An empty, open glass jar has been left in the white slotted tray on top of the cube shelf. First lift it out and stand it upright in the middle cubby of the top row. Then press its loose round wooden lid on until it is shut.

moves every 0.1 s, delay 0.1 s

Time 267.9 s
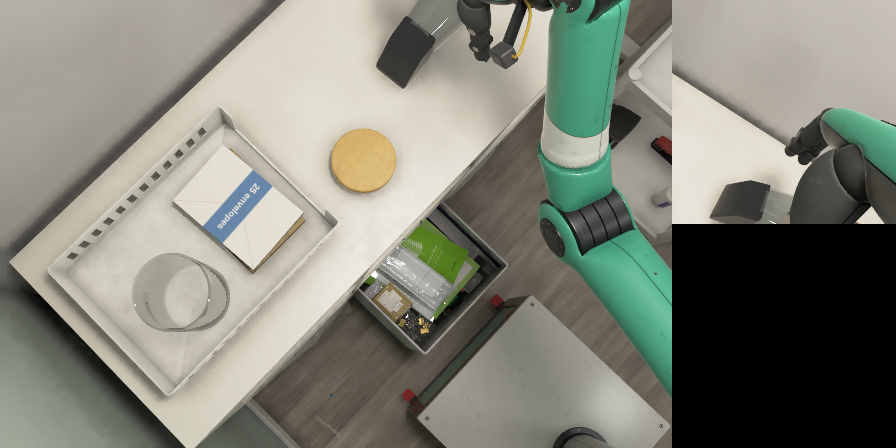C581 R534708353500600500428500569119t521486652i530630654m506630655

hold
R494497497499501502500
R483492493497504506500
R473488486495506509500
R467487480493507511500
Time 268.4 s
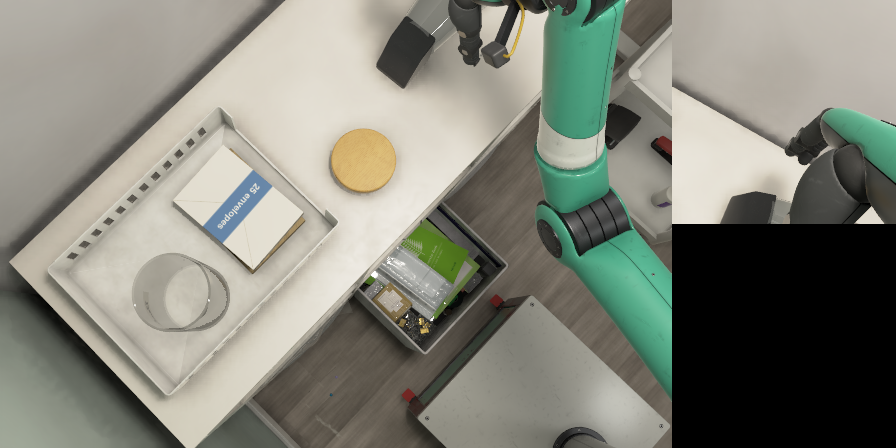C581 R529706350494600497431498572119t521486652i530630654m506630655

R464488475493508512500
R464490471493508513500
R465493467493508513500
R467495465493508512500
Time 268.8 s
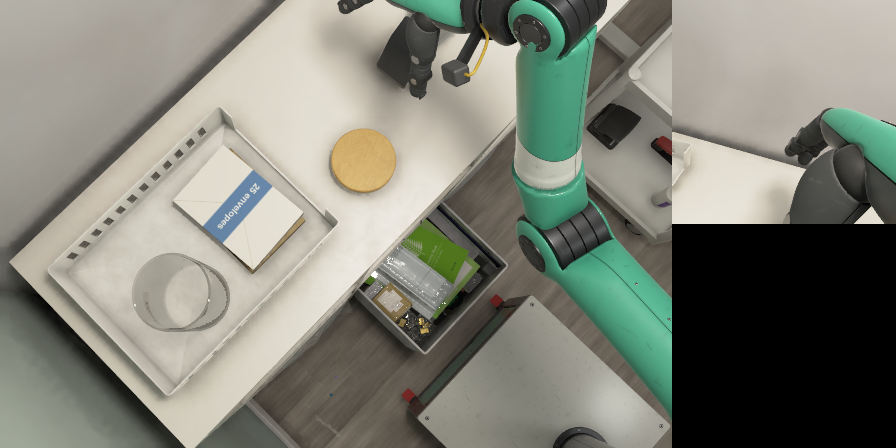C581 R512701338475596488441494581119t521486652i530630654m506630655

R467497463493507511500
R469499462494506510500
R470500461494506510500
R471501459494506510500
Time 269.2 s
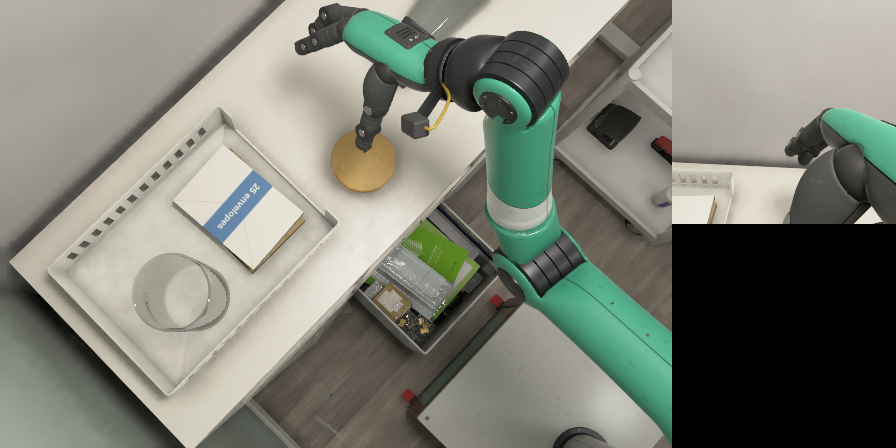C581 R497699320457589483452494587119t521486652i530630654m506630655

R472502458494506509500
R473503458495505509500
R475505458495505508500
R475506457495505508500
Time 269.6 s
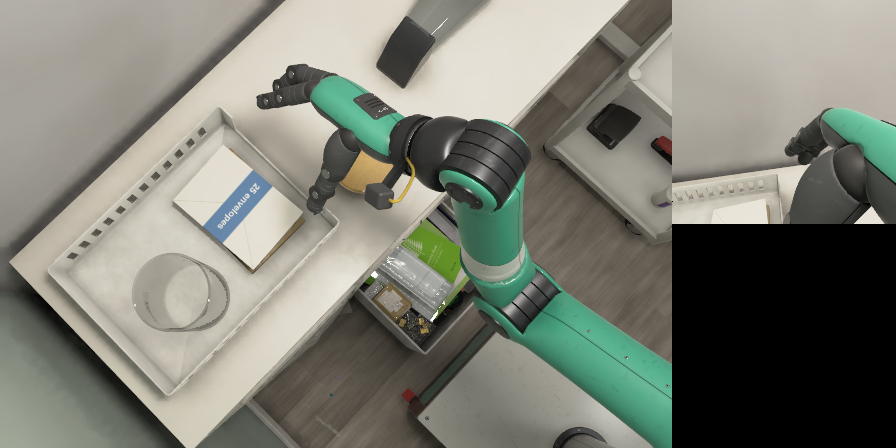C581 R484700302443580480461495592119t521486652i530630654m506630655

R475506456495505508500
R476506456495505508500
R478507456496504507500
R479507458496504506500
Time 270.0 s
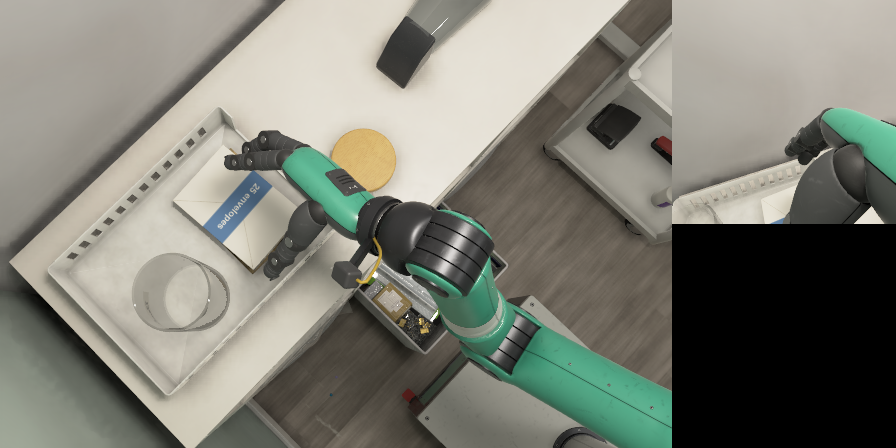C581 R473703282433571480469498595119t521486652i530630654m506630655

R482506465496504506500
R487505473498502505500
R492503483499501503500
R497501493
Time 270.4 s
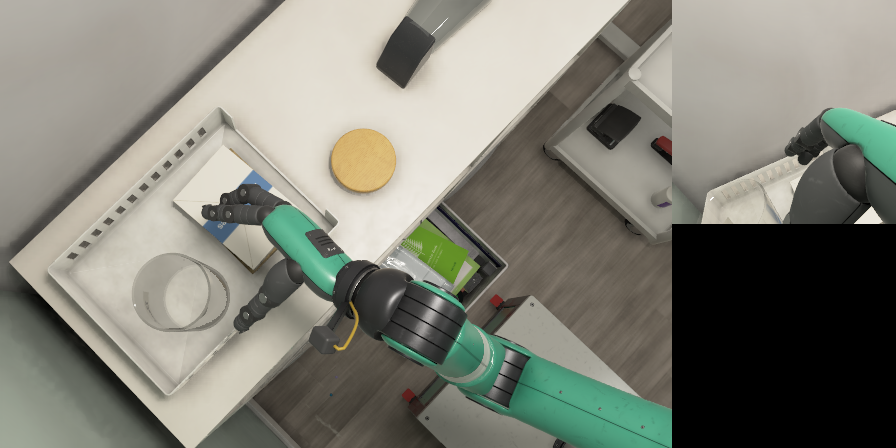C581 R466705267426565480474499596119t521486652i530630654m506630655

hold
hold
R498501499
R488507496
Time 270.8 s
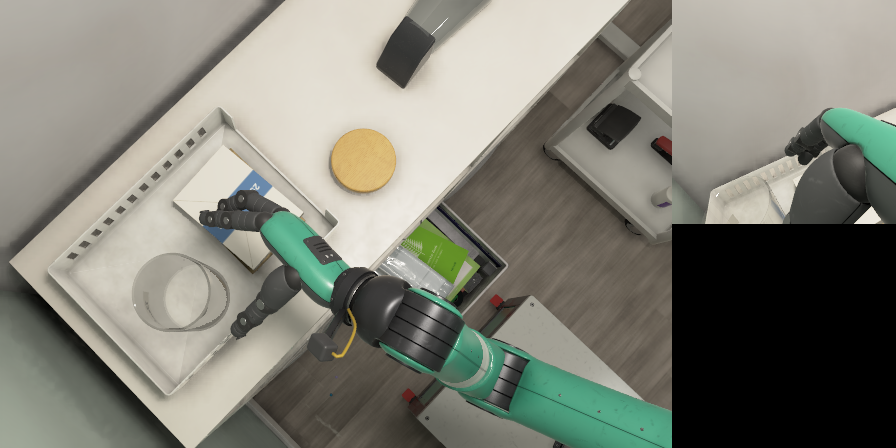C581 R466705267426564480474500597119t521486652i530630654m506630655

R478514492
R471519490
R468520489
R473517491
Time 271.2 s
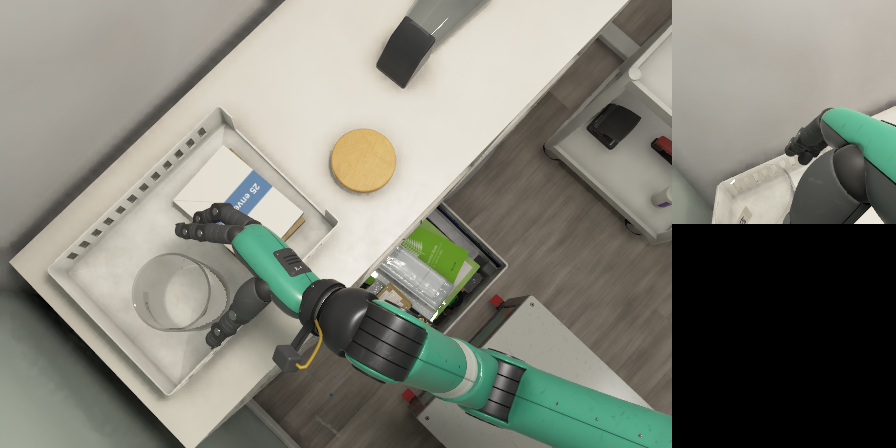C581 R455712263426564480474500596119t521486652i530630654m506630655

R481512493
R491506497
R497502498
hold
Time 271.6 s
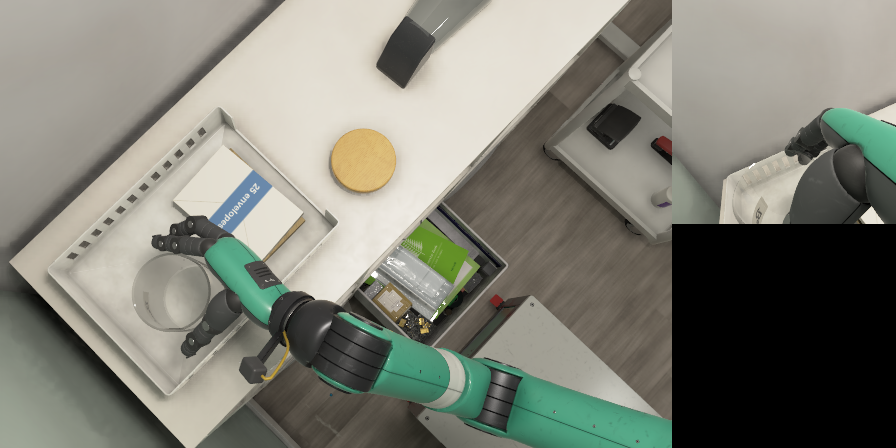C581 R448716260426564480474500597119t521486652i530630654m506630655

hold
Rt500502501i500498501m500497500
Rt500505501i500495501m500495500
Rt500504501i500496501m500495500
Rt500506501i500495500m500495500
Rt500506500i500495500m500495500
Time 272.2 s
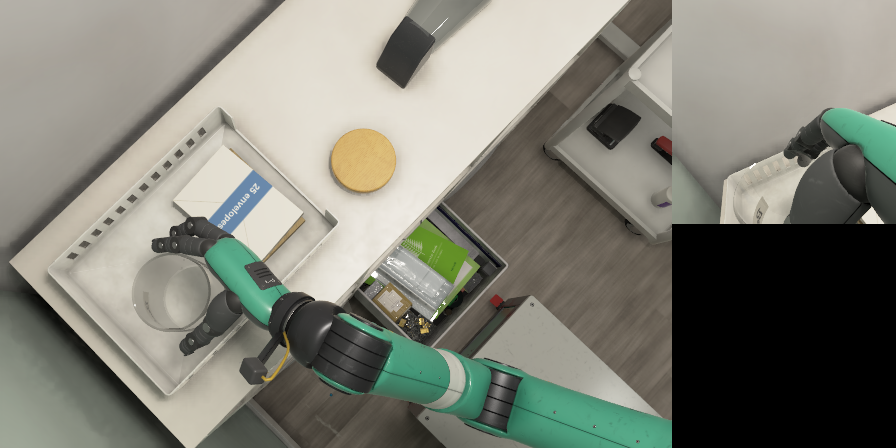C581 R448716260426564480474500597114t522491653i530625655m506625654

Rm500495500
Rt500504500i500496500m500495500
Rt500505500i500496500m500495500
Rt500506500i500496500m500495500
Ri500501500m500495500
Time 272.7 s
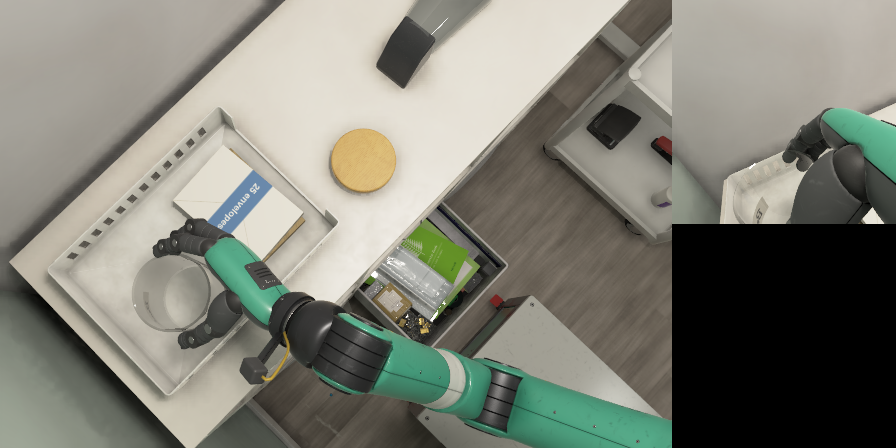C581 R448716260426564480474500597096t522500653i530617655m506617654

Rt500501500i501500500m500499500
Rt500514501i500491501m500496500
Rt501528500i500481501m500491500
Rt502539497i499475500m500486499
R500497500
R500485500t502539497i499475500m500485499
R501470501500500500500
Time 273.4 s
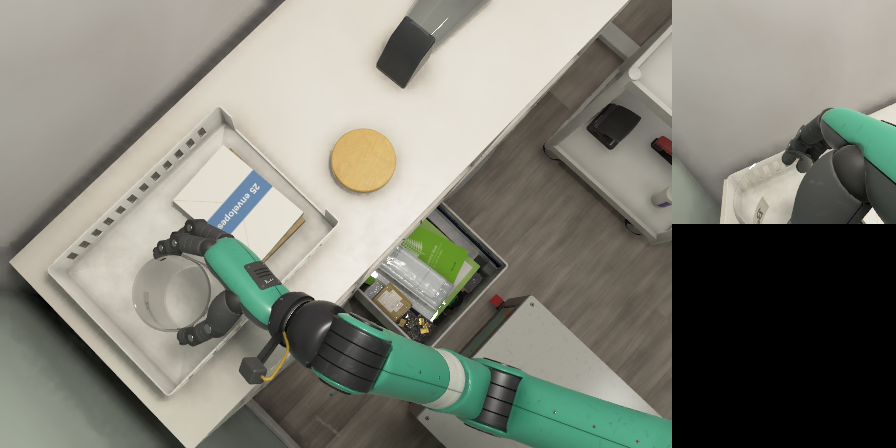C581 R448716260426564480474500597092t521504653i530615655m505616654

R508459503
R517456507500499500500
R531467512499498500500
R543481517499497501500
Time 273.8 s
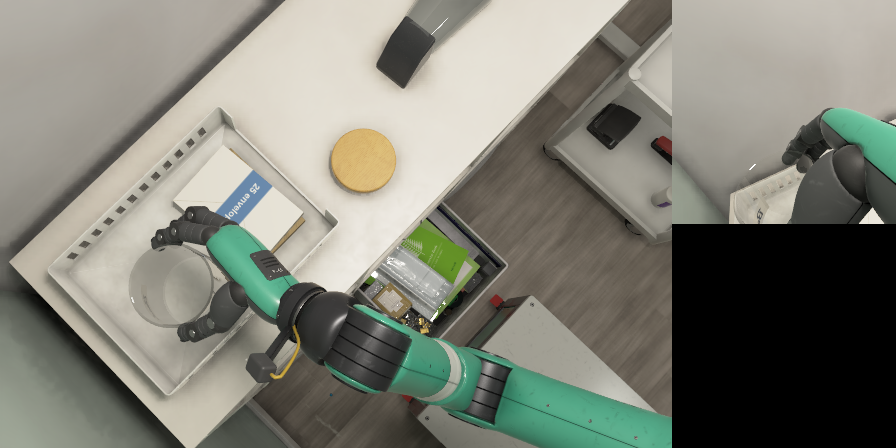C581 R453698262426564479473500596092t521503654i529615655m505616654

R549492519500496501500
R550497519500495501500
R550499520499495501500
R551499520499496500500
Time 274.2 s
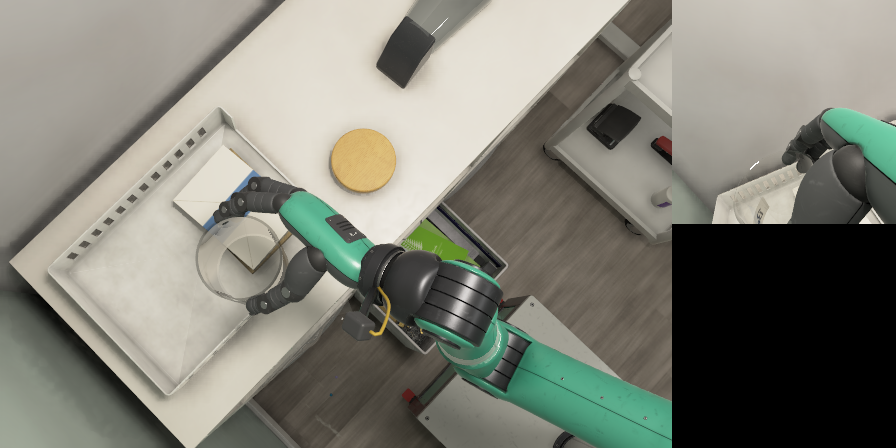C581 R475695270426562475467500595092t521503654i529614655m505616654

R551499520499496500500
R550498520499496501500
R550500519499496501500
R551501517500495500500
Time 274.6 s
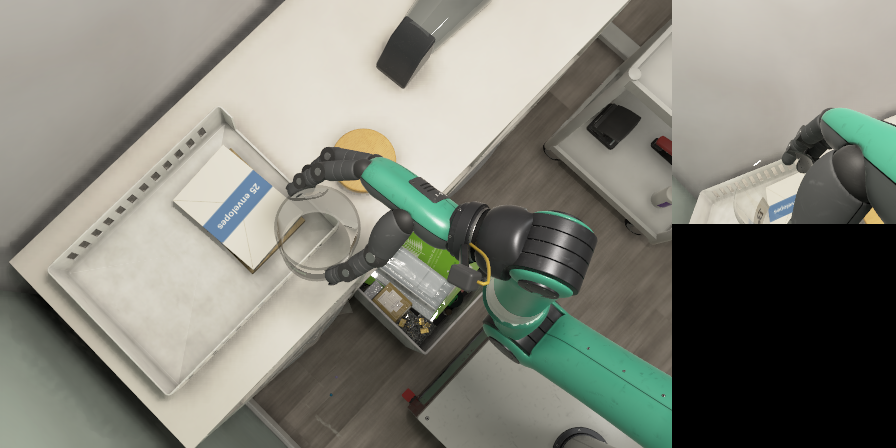C581 R497695279427561470462500593092t521503654i529614655m505616654

R552505515500495500500
R552509511499496501500
R550516504498496501500
R548522498499495501500
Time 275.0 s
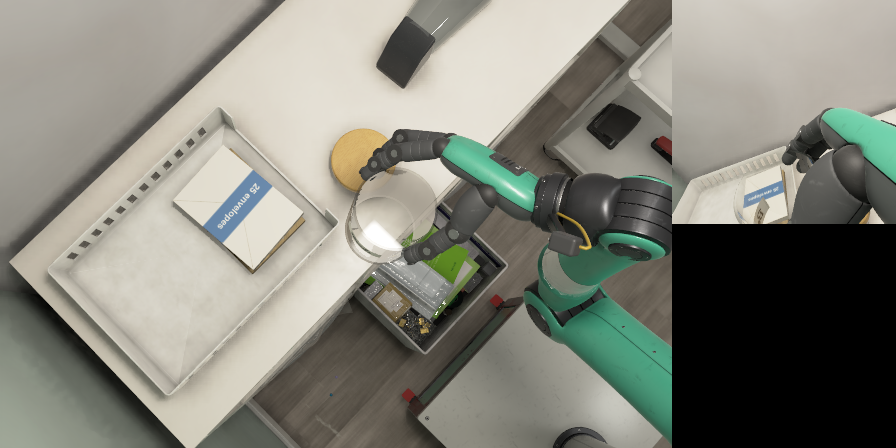C581 R520698284428560465457499590092t521503654i529614655m505616654

R544527492499495501500
R539532487499495500500
R534537484499495500500
R530540483498495501500
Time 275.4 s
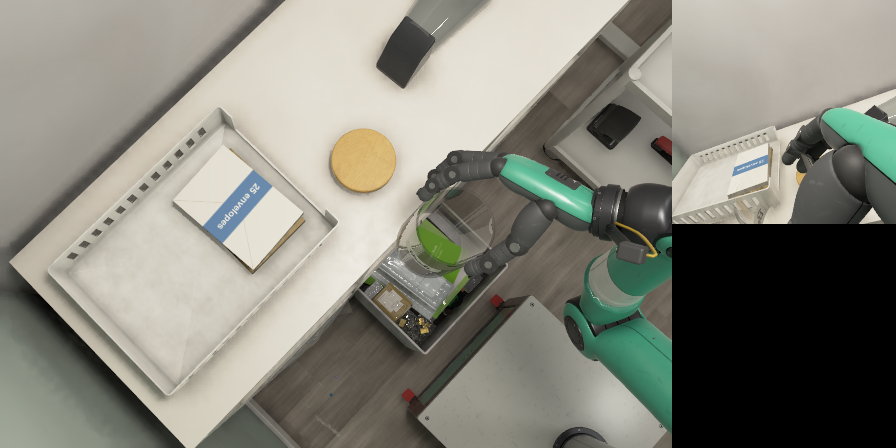C581 R539711280430559460451499587092t521503654i529614655m505616654

R526544487499496501500
R523547492499497500500
R519549497499501499500
R516550501500504498500
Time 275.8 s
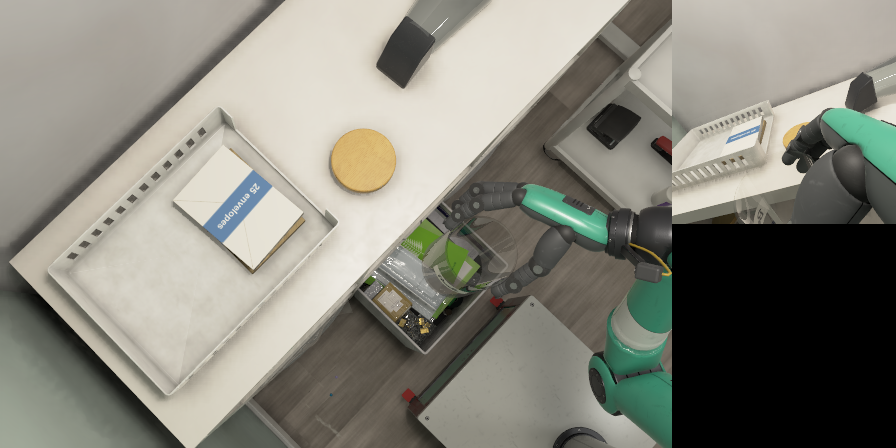C581 R550731275431557457447500585092t521503654i529614655m505616654

R512550505501505498500
R509550510501505498500
R507550512500505498500
R506550513500506498500
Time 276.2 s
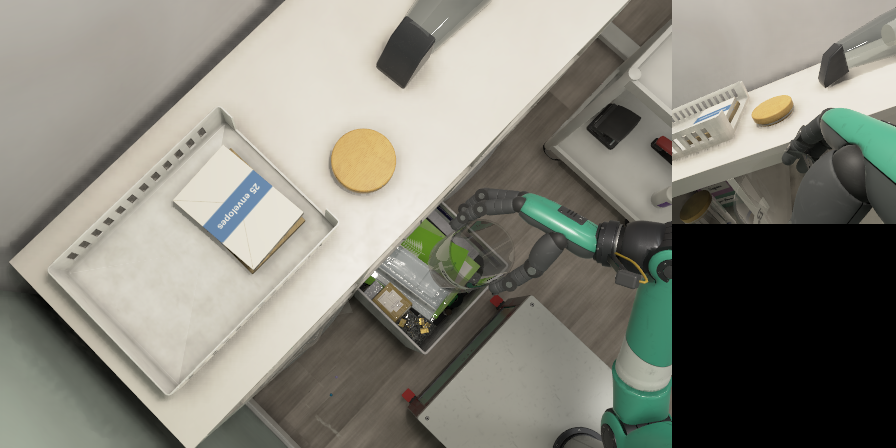C581 R555754278429559462453500588092t521503654i529614655m505616654

R505549513501506498500
R505549514501506498500
R505549514501506498500t504539497
R505549514501506498500
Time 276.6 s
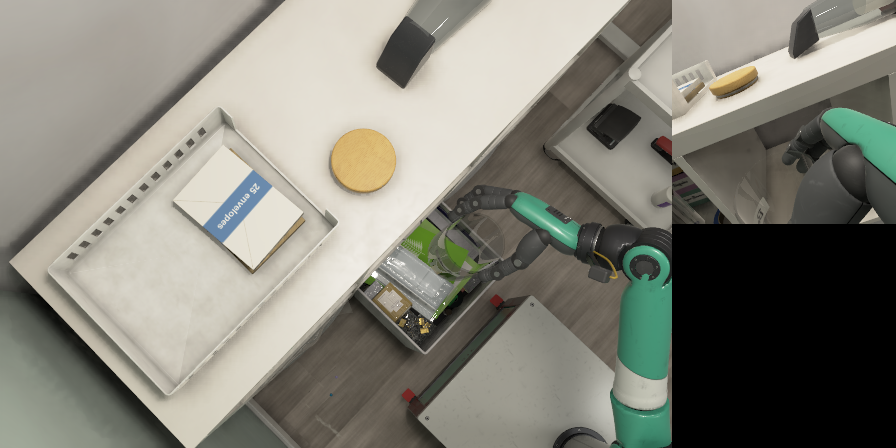C581 R557777285427561469461501592092t521503654i529614655m505616654

R505547514501506498500
R505544513501506498500
R504536510501505498500
R503525508
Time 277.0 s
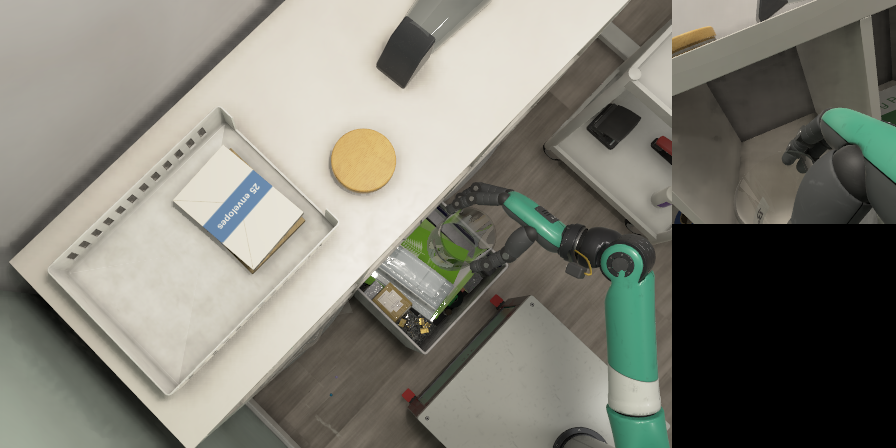C581 R559798291427563475468501595092t521503654i529614655m505616654

R502512504501502499500
hold
R500499500
hold
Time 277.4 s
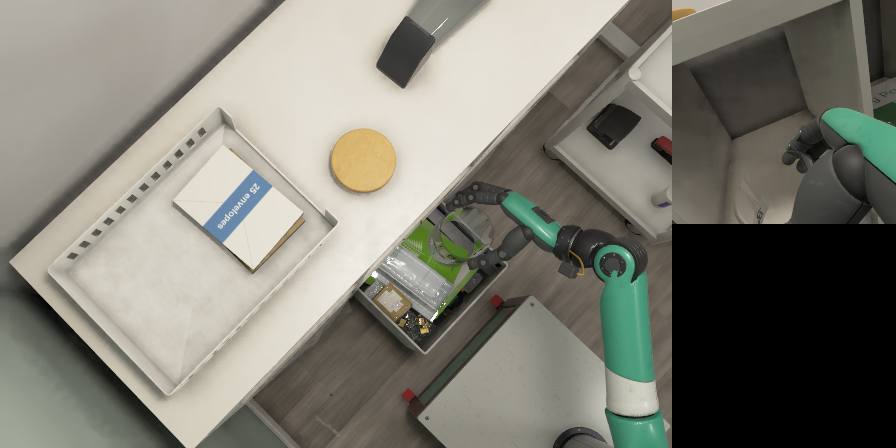C581 R559803292427564478471500596092t521503654i529614655m505616654

R498499501
R489499508
R478501516
R469502522
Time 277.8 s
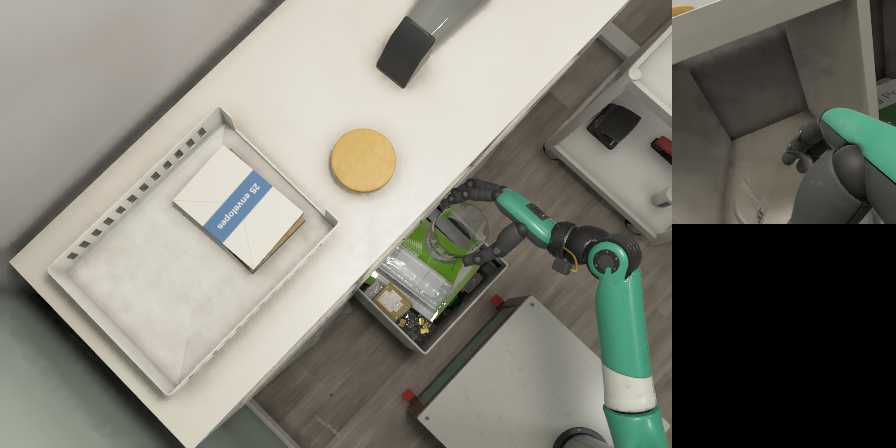C581 R556803295427564478471500596092t521503654i529614655m505616654

R464502526
R461503529
R462503529
R466502525
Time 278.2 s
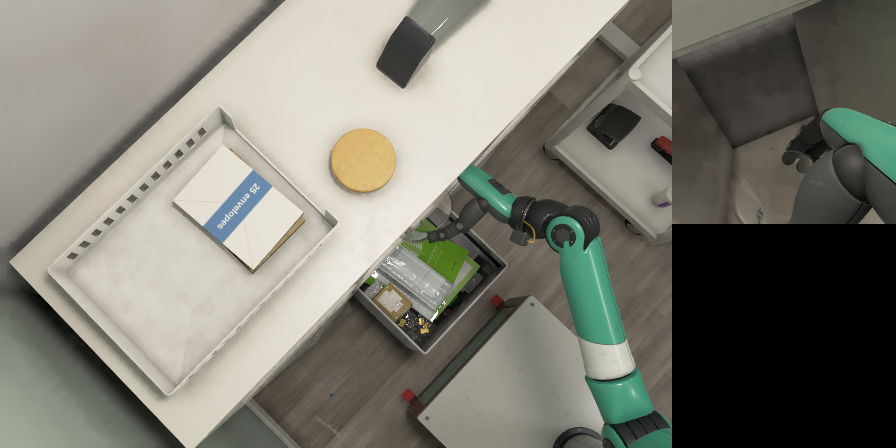C581 R539805306427564477470500595092t521503654i529614655m505616654

R472502520
R482505514
R490507508
R495508504
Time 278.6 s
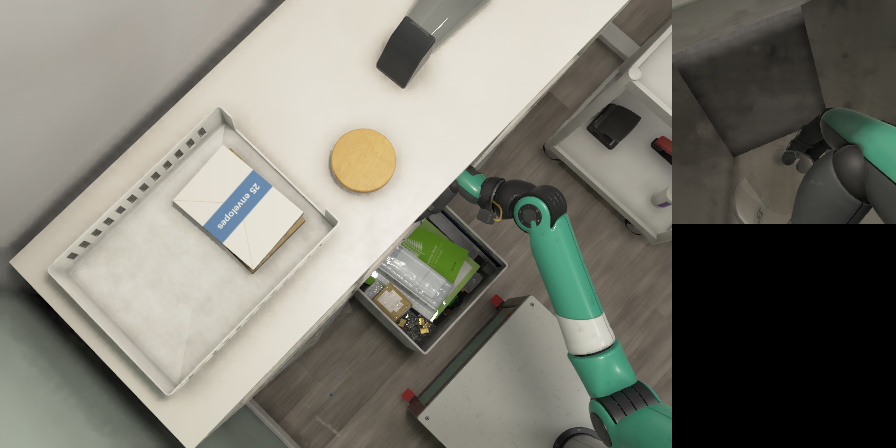C581 R529808314427564477470500595092t521503654i529614655m505616654

R498509502
R500505501
hold
hold
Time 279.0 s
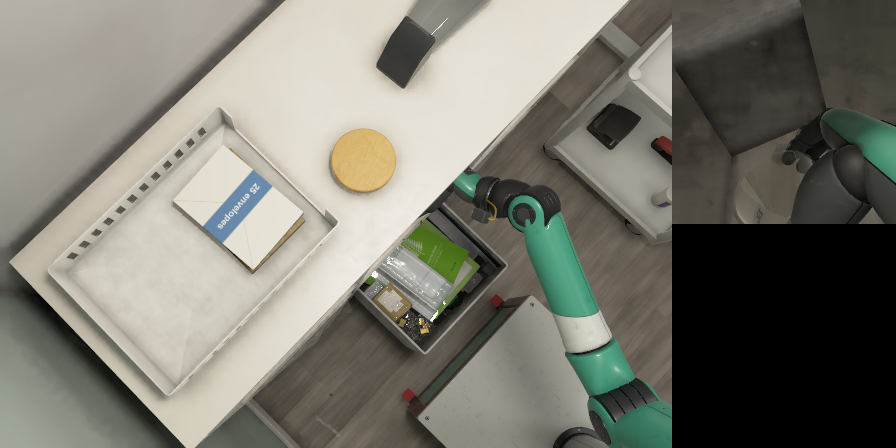C581 R528810315427564478471500596092t522503654i530614655m505616654

R500502499t502530499i500482501m500489500
Rt500510500i500494500m500496500
Rt500499500i500501500m500501500
Rt500499500i500501500m500501500
Rt500499500i500502500m500502500
Rt500499500i500502500m500502500
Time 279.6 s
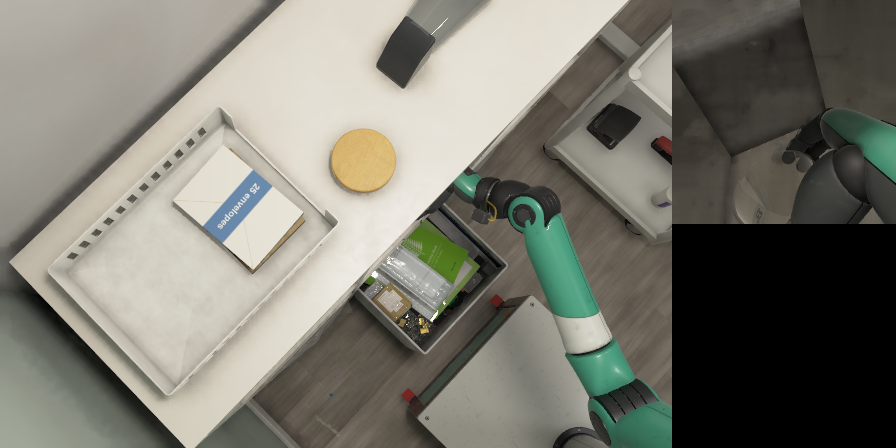C581 R528811315427564478471500596096t522501653i530616655m505617654

R500500500t500494500i500505500m500505500
Rt499488499i500512499m500511500
Rt499488499m500511500
Rt500492499
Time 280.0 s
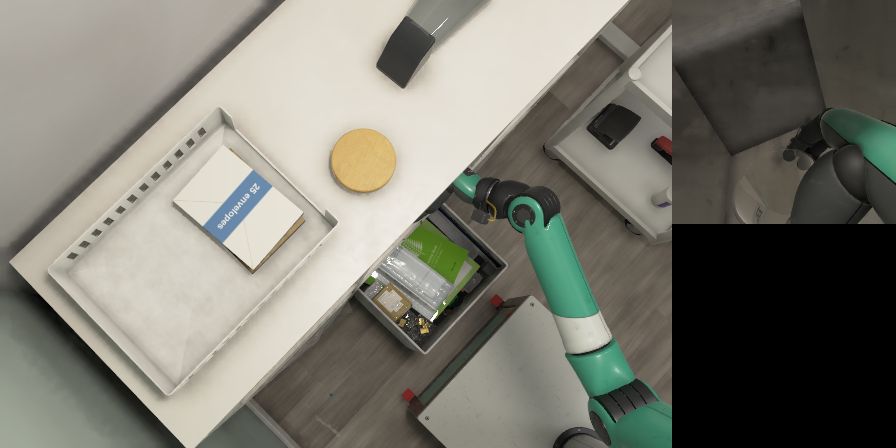C581 R528811315427564478471500596109t522494653i530624654m505623654

Rt500497499
hold
hold
hold
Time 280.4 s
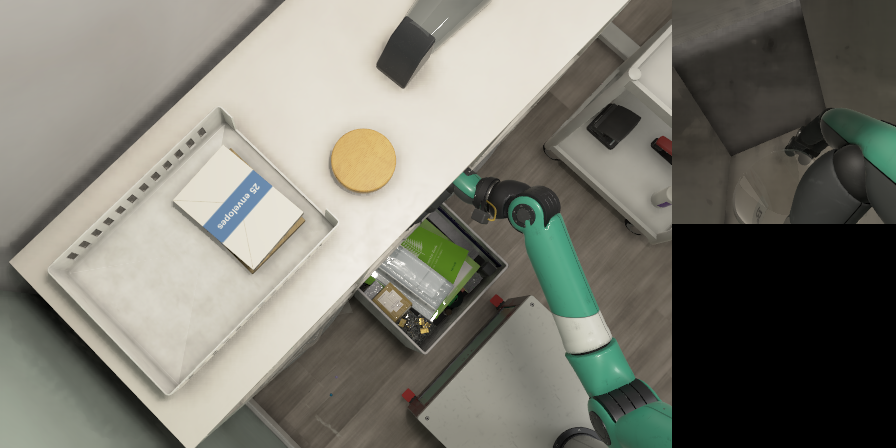C581 R528811315427564478471500596119t522487652i530630653m505630654

hold
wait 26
R509489503
R519477505
R527468503
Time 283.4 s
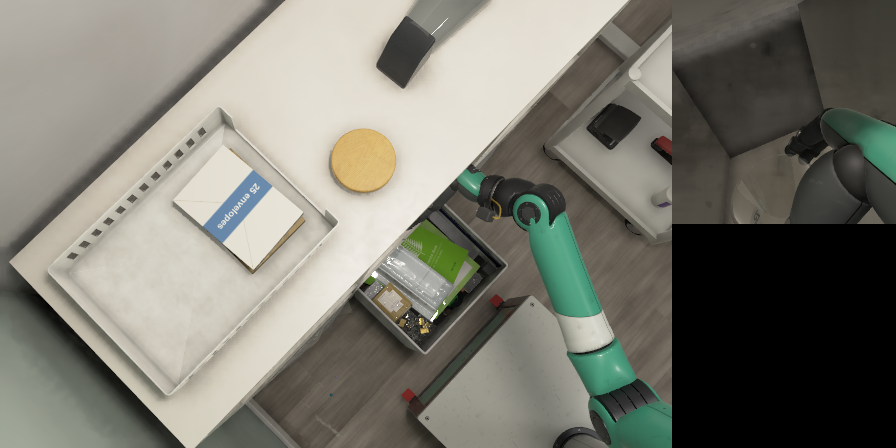C581 R530807316427564478471500596119t521486652i530630653m505630654

R531465498
R532469484500500499500
R530474469500501498500
R529476461500501498500
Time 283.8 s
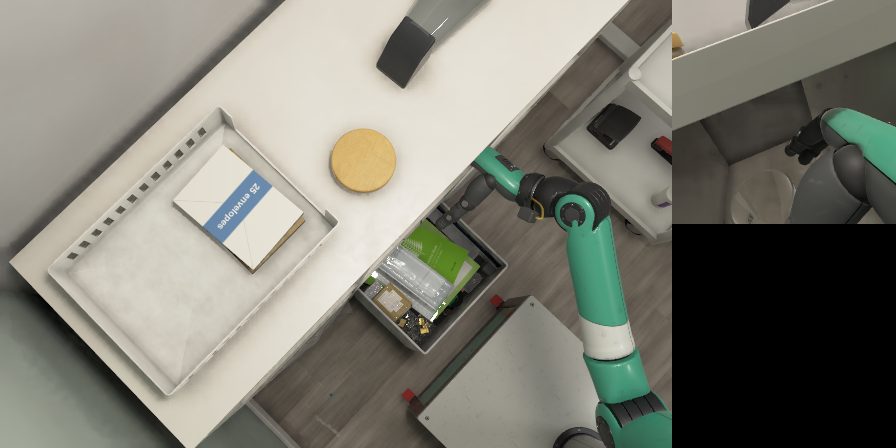C581 R544793312427565479472499596119t521486652i530630653m505630654

R527475460500500498500
R523470462500500498500
R519465465500500498500
R513459470500496497500
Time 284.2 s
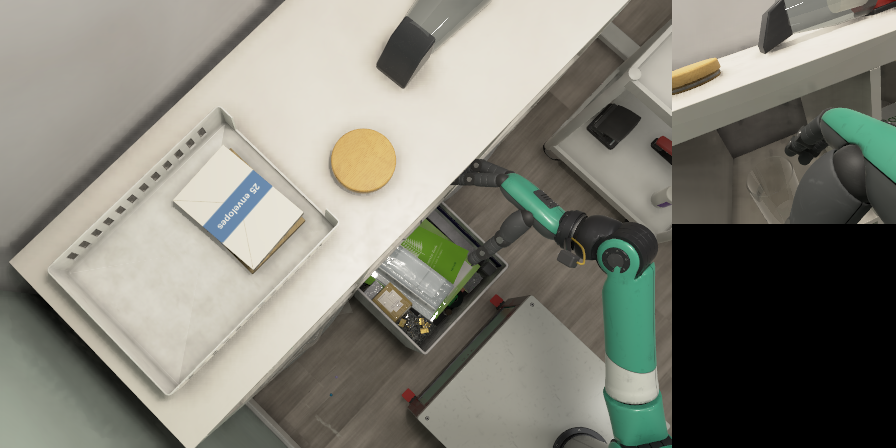C581 R556781295429568482474499597119t521486652i530630653m505630654

R506454474500492496500
R500450480501491495500
R494447486501490495500
R488447492501489496500
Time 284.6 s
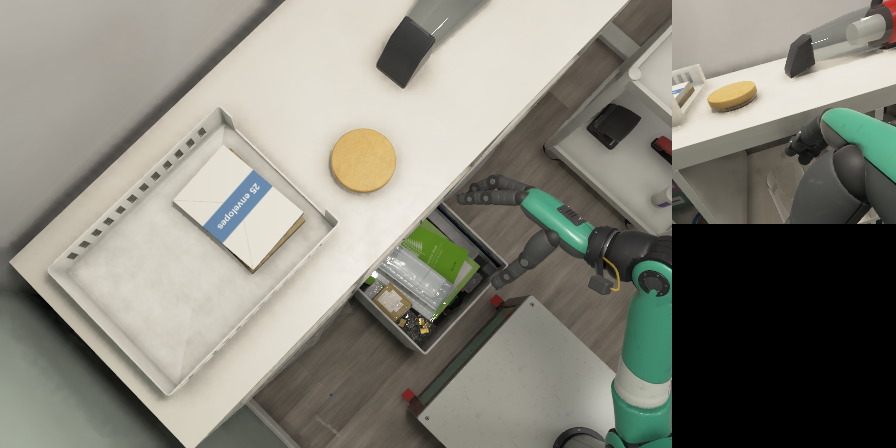C581 R558760284435573477465499594119t521486652i530630654m505630654

R482449498501490495500
R474455508501494495500
R466463518502499495500
R462475526502502496500
